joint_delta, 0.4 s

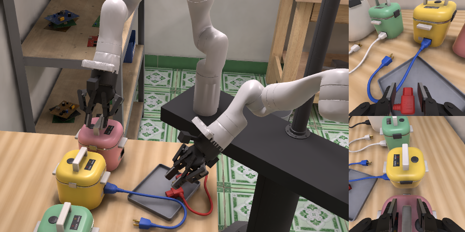R joints -14 19 1 111 -48 31 78, 583 -350 169, 52 24 -82, 43 -90 0, 36. L joints 16 60 -62 111 -57 -69 71, 529 -97 72, 72 -29 -63, -46 -88 -11, 39. Camera 1289 468 979, -64 -49 -59, -63 77 4

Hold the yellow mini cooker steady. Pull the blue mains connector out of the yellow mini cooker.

R518498504454518524460500 L425503481411474707710506
